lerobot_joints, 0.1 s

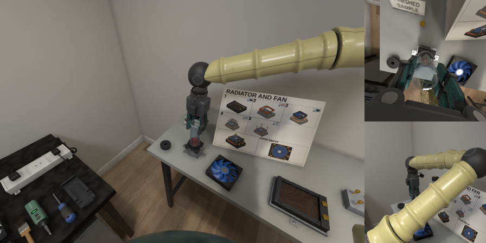R joints 126 32 62 117 -65 -71 -72, 613 -35 166, 0 1 -100, -57 -82 0, 47. Torso joints 579. Base. Camera 135 4 588, 77 4 -64, 5 -100 0
{"j1.pos": 126.1, "j2.pos": 31.8, "j3.pos": 62.4, "j4.pos": 116.9, "j5.pos": -64.7, "j6.pos": -71.4, "j7.pos": -72.1, "grip.pos": 42, "t1.pos": 579.4, "forward.pos": 0.0, "left.pos": 0.0, "turn_left.pos": 0.0}

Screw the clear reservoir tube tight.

{"j1.pos": 128.9, "j2.pos": 30.2, "j3.pos": 58.9, "j4.pos": 116.6, "j5.pos": -62.2, "j6.pos": -69.1, "j7.pos": -47.5, "grip.pos": 34, "t1.pos": 578.7, "forward.pos": 0.2, "left.pos": 0.0, "turn_left.pos": 0.0}
